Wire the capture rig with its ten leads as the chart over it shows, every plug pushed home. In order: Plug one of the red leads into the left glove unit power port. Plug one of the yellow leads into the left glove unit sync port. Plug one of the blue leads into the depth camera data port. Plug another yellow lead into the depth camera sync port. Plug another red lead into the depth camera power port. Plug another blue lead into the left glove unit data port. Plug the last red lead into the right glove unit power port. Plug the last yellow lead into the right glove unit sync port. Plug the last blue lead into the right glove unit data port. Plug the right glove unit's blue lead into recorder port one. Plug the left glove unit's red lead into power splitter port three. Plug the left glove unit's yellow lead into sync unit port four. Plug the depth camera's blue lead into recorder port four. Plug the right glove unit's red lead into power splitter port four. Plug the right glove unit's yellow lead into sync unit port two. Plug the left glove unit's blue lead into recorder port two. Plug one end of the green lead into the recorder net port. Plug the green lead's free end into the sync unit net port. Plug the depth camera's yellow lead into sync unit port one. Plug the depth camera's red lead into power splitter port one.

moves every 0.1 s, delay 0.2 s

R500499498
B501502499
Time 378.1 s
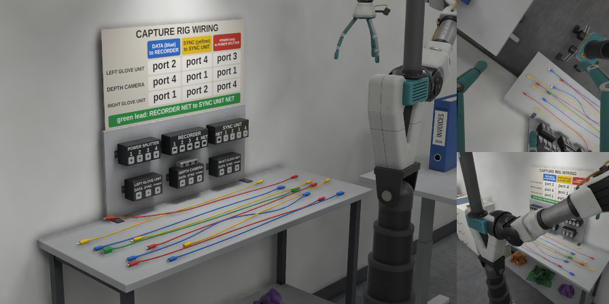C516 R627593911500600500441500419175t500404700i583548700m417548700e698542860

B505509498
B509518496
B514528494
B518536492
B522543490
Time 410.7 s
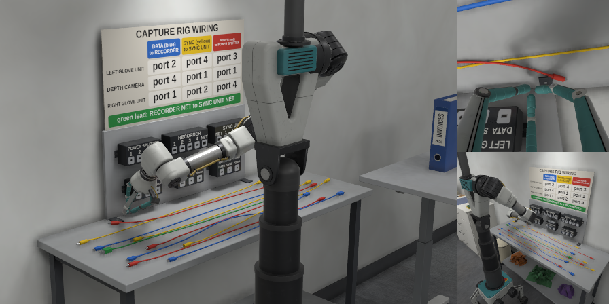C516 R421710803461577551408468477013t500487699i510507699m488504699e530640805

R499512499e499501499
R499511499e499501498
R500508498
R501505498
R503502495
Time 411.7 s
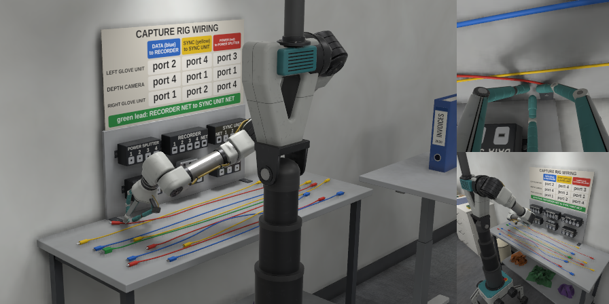C516 R422716801460577551408468477013t500487699i510507699m488506699e530641803

R505500493i503499501
Rt500499501
R500496499i504498501
R499491500
R498486501i504498500
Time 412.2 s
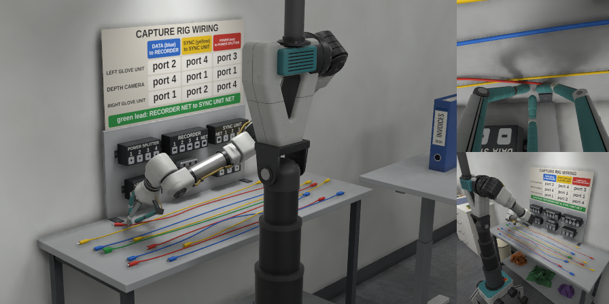C516 R424716798460577551408468477013t500487700i510507700m488506699e531642803

R497481500i501500500
R498477497t500500499i499501499e497493507
R499476494i498501499e496493506
R500483494
R500490496
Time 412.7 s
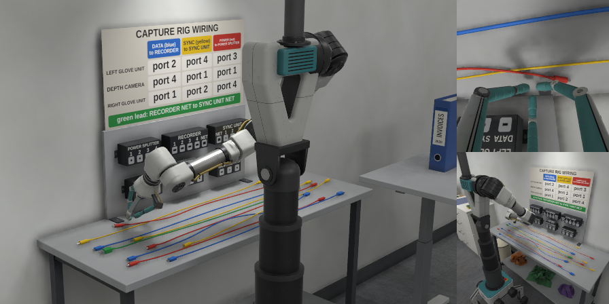C516 R423709798460577550408468477014t500487699i513506700m488506699e530640805

hold
hold
R500499499
hold
hold
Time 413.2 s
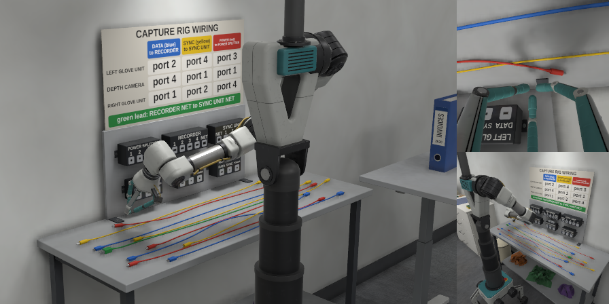C516 R423706797461577551408468477014t500487699i512506699m488506699e530640805

hold
hold
hold
hold
hold
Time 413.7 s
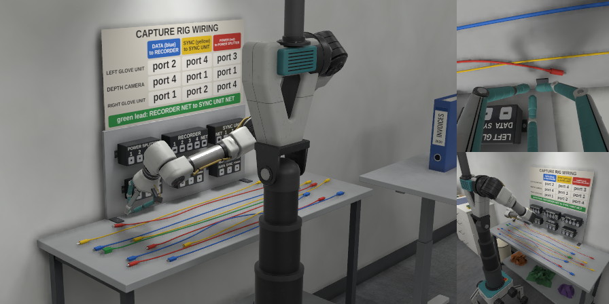C516 R423706797461577551408468477014t500487699i512506699m488506699e530640805

R501498498t500499500i501501500m499501500
R506489493500501500500t500495500i504503500m496503500
R512479488499502500500
R522469486499503499500m497502500
R531465491498503499500
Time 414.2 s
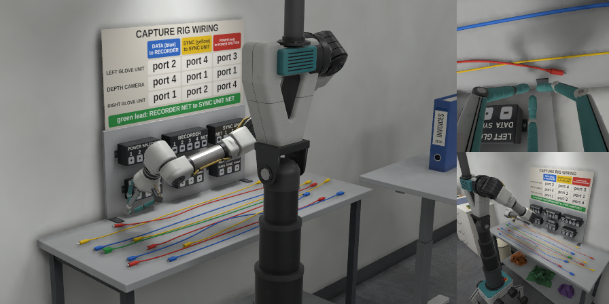C516 R425704796461577551408468477020t500483699i514508699m486508699e531640806

R539468504497505498500e522497518
R545476519496508497500e529496523
R547485533496509496500e535494525
R547493541495509496500e540494525
R546497545495509496500e543492525
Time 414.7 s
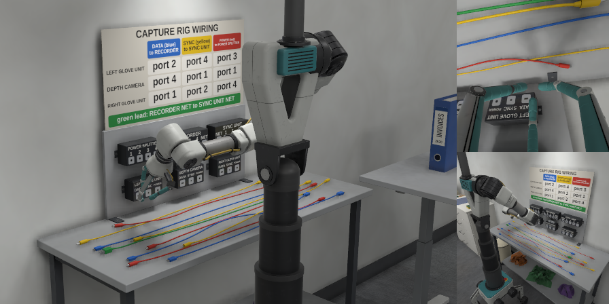C516 R440692798466580550406469486024t500482699i516509699m484509699e541639814

R545499546496509496500e544490524
R544499546496508497500e545488523
R544499546496508497500e545486522
R545499547496508497500e546484520
R545499547496508497500e545482518
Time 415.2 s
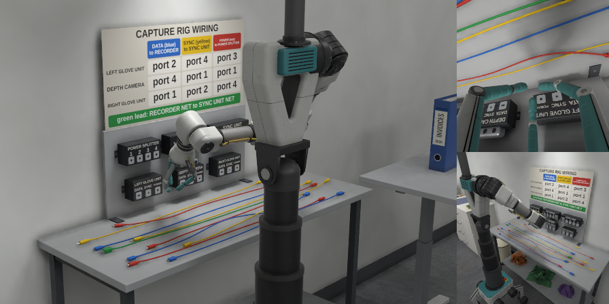C516 R460692818476585547404474500024t500482699i516509699m484509699e560635824

R545500547496508497500e545479517
R545499547496508497500
R545499547496508497500
R545499547496508496500
R545499547496508496500
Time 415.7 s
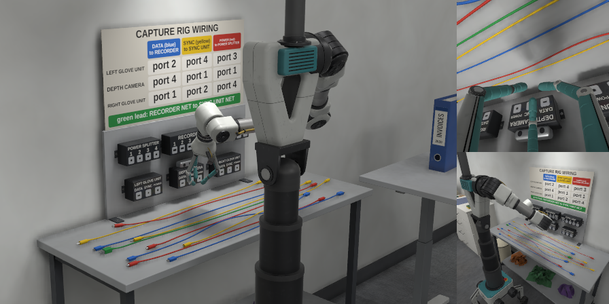C516 R480692839486589544403478513024t500482699i516509699m484509699e580626832

R544499547495508497500
R545499547495508497500
R545499547496508497500e533472507
R545499547496508497500
R545499547496508497500
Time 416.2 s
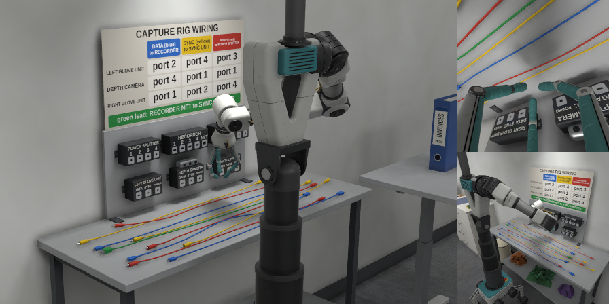C516 R500693860495592539405484525024t500482699i516509699m484509699e595616835

R545499547496508497500
R545499547496508497500
R545499547496508497500
R545498548496508497500
R545499547496507497500
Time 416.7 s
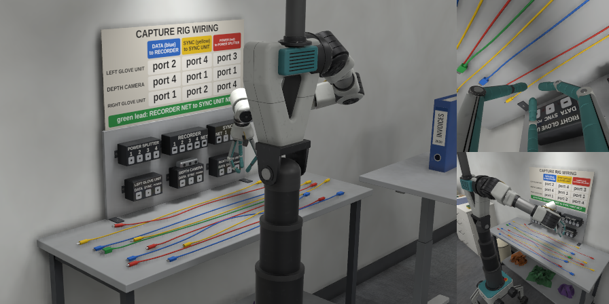C516 R520694881504594533408491538024t500482699i516509699m484509699e605607836

R545498547496507497500
R545499547496508497500
R545498548496508497500e498492504
R545499547496508497500e493494505
R545500547496508497500
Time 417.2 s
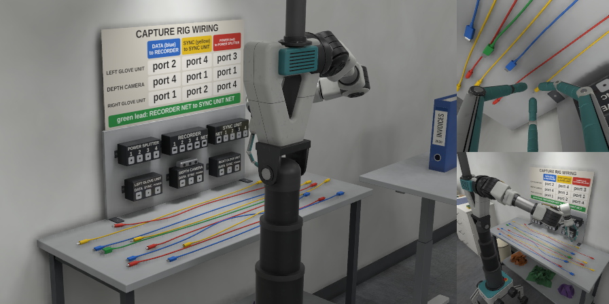C516 R540694902512596525412498548024t500482699i516509699m484509699e608602837

R544502546495509497500
R542505544495509497500
R537511539497507497500
R532516532499504498500
R524521522500502498500
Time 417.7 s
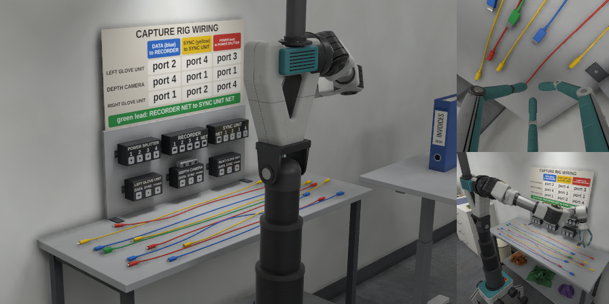C516 R559696923518597516419506559024t500482699i516509699m484509699e599603840

R517521514
R508515506500501499500
hold
R501500499
hold
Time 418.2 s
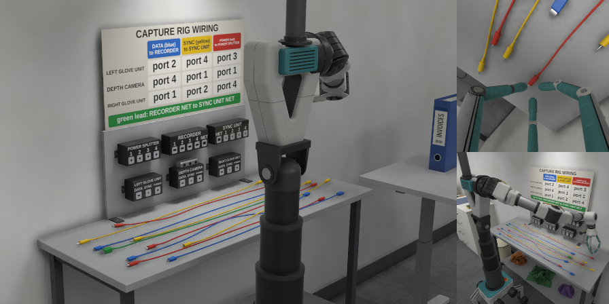C516 R567704931520597513421508561024t500482699i516509699m484509699e590607841

hold
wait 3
R500497497
hold
hold
hold
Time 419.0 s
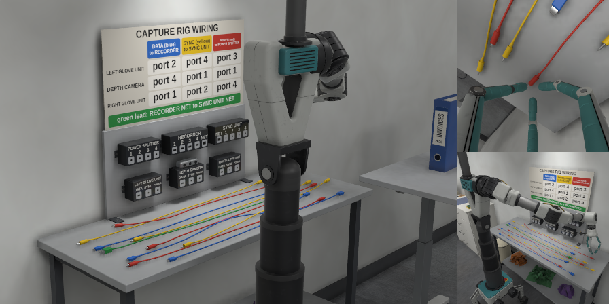C516 R567704931521597514422508562024t500482699i516509699m484509699e591607841

R500502496
R499506495501501500500
R499510495
R500513496
R500517498
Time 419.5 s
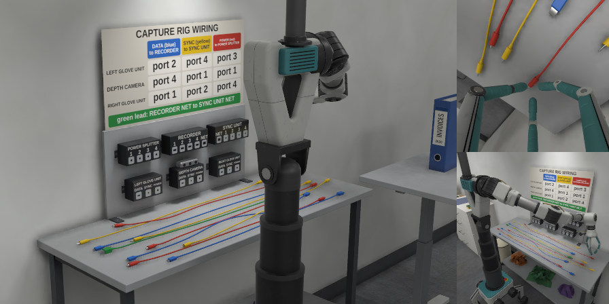C516 R567706931521597514422508562024t500482699i516509699m484509699e591607840

R500520498
R502520498
R503519497
R505516497
R505514497
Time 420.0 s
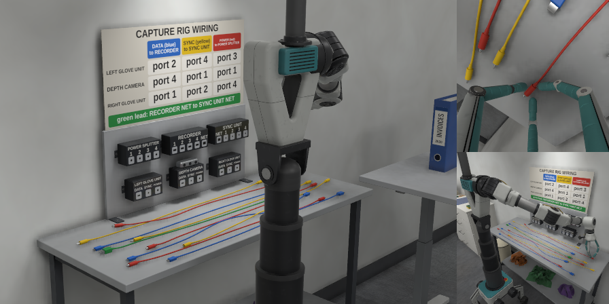C516 R567714931521597514422508562024t500482699i516509699m484509699e586611839

R506510497i503502502
Ri506503504
Ri506503504m502499500
Rt500506498i498498501m510494497
Rt500513496i490493498m517490494
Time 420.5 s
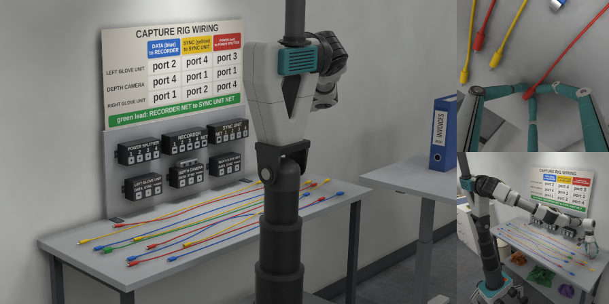C516 R568717931520597514422507562019t500482699i510507695m484509699e582614839

Rt500514496i489492497m516491493
R502506498t500506500i499497501m503497499
Rt500497502i510503504m491503503
R502508498m492503503
R501511498500500500500
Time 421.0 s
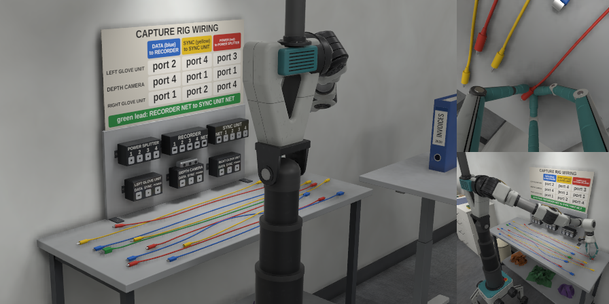C516 R569717930521597514422508562007t500486697i505505695m493506697e582614839

R501512498
hold
hold
hold
Rt500499502i507503504m501500500
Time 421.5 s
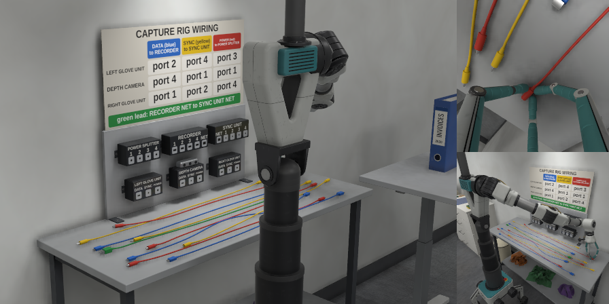C516 R569718931521597514422508563012t500485697i506505695m487507699e579614839

Rt500508499i497497500m511494496
Rt500518494i485490494m524486489
Rt500528488i473482485m534481481
Rt500527489m529482483
Ri475482486
R500510498
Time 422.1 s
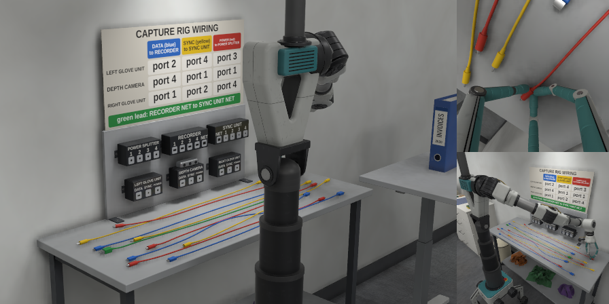C516 R569718930522597514422509563005t500487696i504505695m495505696e579614839

R500508498
R500506498
R500503498
R500500498
R500496498
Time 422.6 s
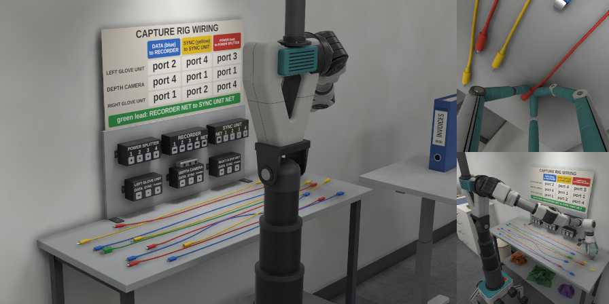C516 R569718930522597514422508563004t500487696i503505694m495505696e581614839

R500492498
R500487498
R500482497t500521493i481486491m521485489
R499478496t500517495i485488493m517487492e511489504
R500476497
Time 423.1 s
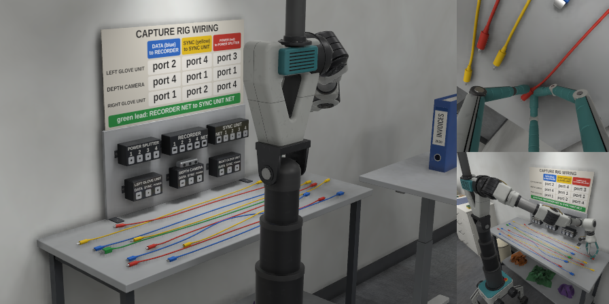C516 R569716931521597514422508562004t500488696i504505695m495505696e584613839

R500474497m518487491
R500474497
R500479497
hold
hold
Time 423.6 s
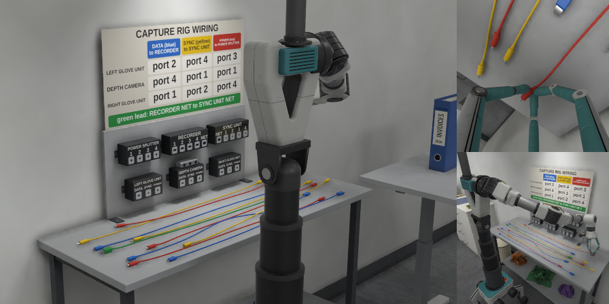C516 R569706930521597514422508562005t500487697i504506695m495505696e593607840

hold
R490493489500497500500
R481488479500493500500
R470483468499490500500
R465482461499488499500
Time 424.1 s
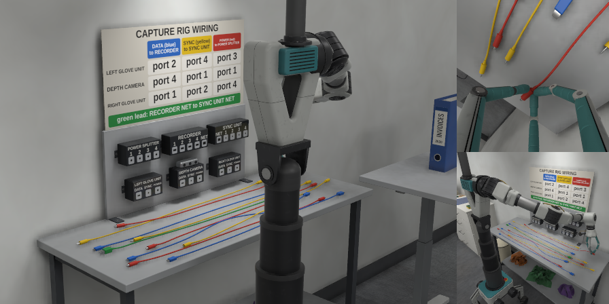C516 R567704929521597514421508561005t500487697i504506695m495505696e594606840

R459484457499488499500
R458487456499488500500t500520492i483487491m519486489
R462491459499485500500t500518493i485488492m517487490e507496499
R465493463499481500500t500520493i483487492m519486490
R463496461499479499500t500518493i485488492m517487491
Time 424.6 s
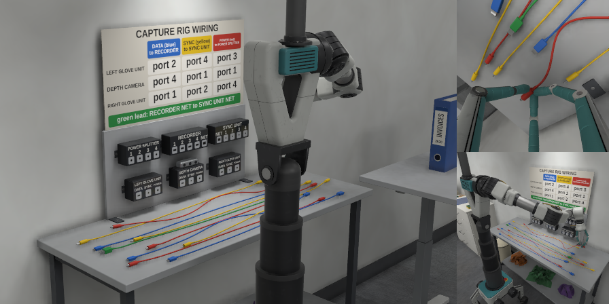C516 R551698913519597517412509546005t500487697i504506695m495505696e602604839

R459497457499478499500
R455498453499479499500
R453498451499479499500
R453498450499479499500
R452498450498479499500
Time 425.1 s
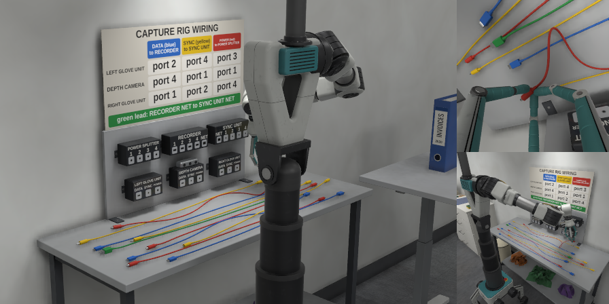C516 R532697893514597522401511514005t500487697i504506695m495505696e603605838

R453498451498480499500e482510502
R453498451499480500500e480510502
R453498451499480500500e478510502
R453498451499479500500
R453498452499479499500
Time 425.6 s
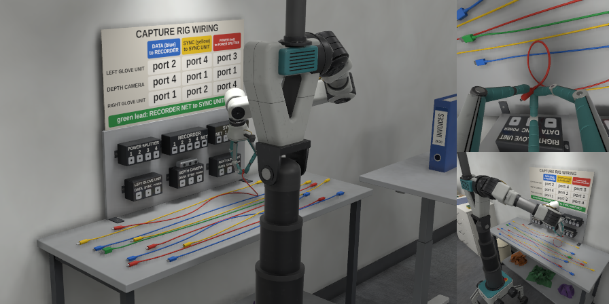C516 R511696872507597524402512483005t500487697i504506695m495505696e594610839

R453498452499479499500
R453498451499480499500
R453498451499480499500
R453498452499479500500
R453498452499479500500
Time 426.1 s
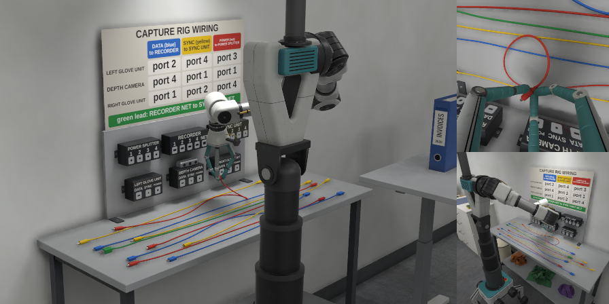C516 R491696851501597524412513453005t500487697i504506695m495505696e580616838

R453498452499479500500
R453498452500480499500e458507494
R455498455500479499500
R459498459499479499500
R464500465499480500500
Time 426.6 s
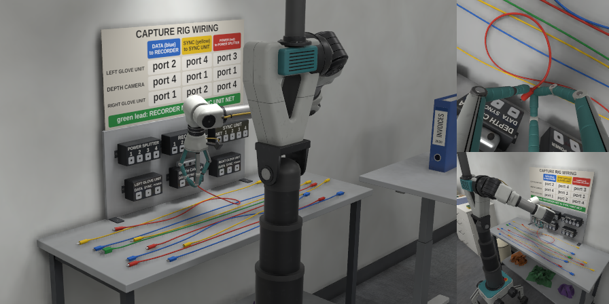C516 R470696831495597522431513428005t500487697i504506695m495505696e562620835

R467500473499483500500
R467503481500489500500
R465505489
R470507498
R478507505
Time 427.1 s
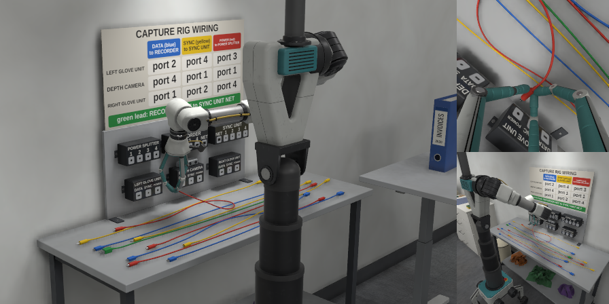C516 R455697820492598520449513415005t500487697i504506695m495505696e548622831

R489504506
hold
R499499500
hold
hold
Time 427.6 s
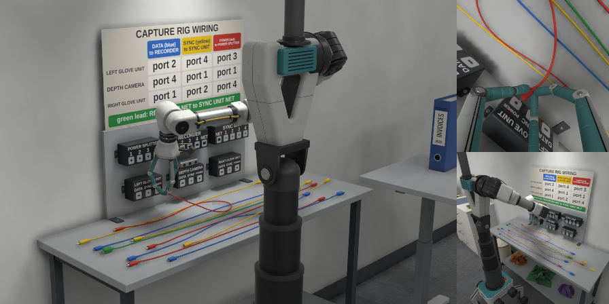C516 R449699821491598520449513415005t500487697i504506695m495505696e543622829

hold
hold
R501500499
hold
hold
R500499499
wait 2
R499499501t500519493i483488492m517486491
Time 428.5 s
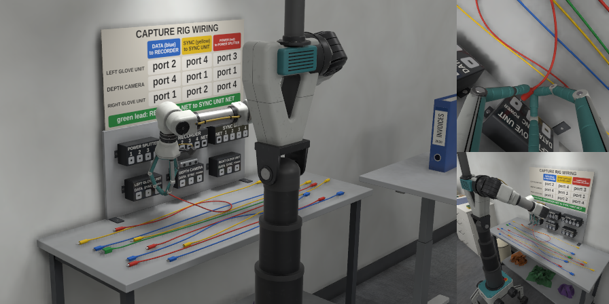C516 R449699822491598520449513415005t500487697i504506695m495505696e544622829

R497498503501499500500
R496498504
R496498504
R497499503
R497499502
R496498502
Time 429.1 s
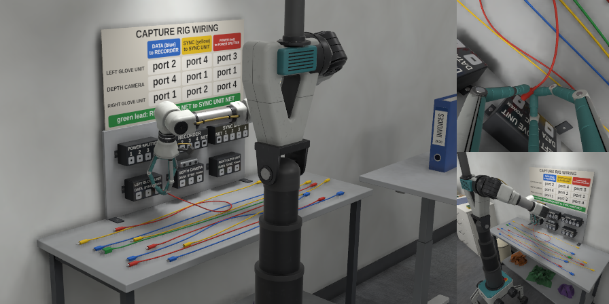C516 R448699824491597521450513415005t500487697i504506695m495505697e543622829

R496498503501501501500
R497498502503501504500t500521492i481486490m520485489
R499499500506500507500t500524490i477484487m523483487
R500499499508500509500t500527488i474481484m526480484
R501499499509500509500t500528488i472480483m528479483
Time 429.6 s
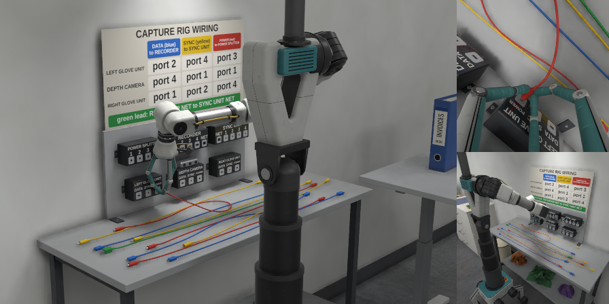C516 R447699824488597523449514415005t500488697i504506696m496506696e544622829

hold
R499499500504500504500
hold
R498498501501500501500
hold
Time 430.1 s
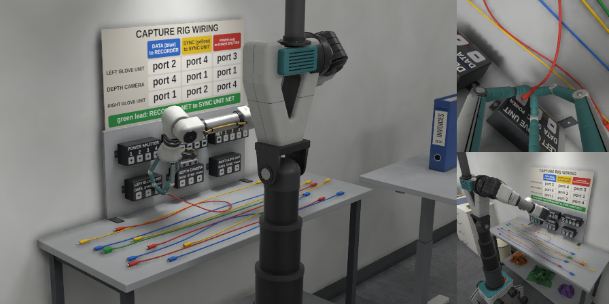C516 R447699824480593530448516416004t500489697i504506695m496505696e547624829

R498498501
R497498502
R496497504
R494496506
R493496507
R492496508
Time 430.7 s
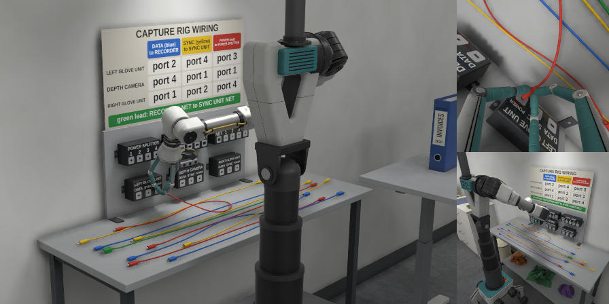C516 R446699825480593530448516416004t500489697i504506696m497506696e547624829

R491495509
R491495509i470481483m524479484
Rt500526489i470480483m526480483
R496497504
R499499500
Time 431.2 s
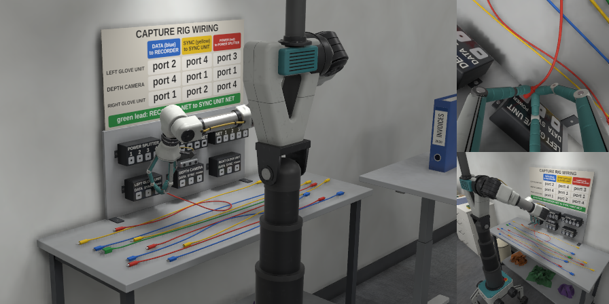C516 R445699826481593530448516416005t500490696i506507696m499506696e546624829

R501500498
hold
hold
hold
R500499499t500513495i485490493m514489492
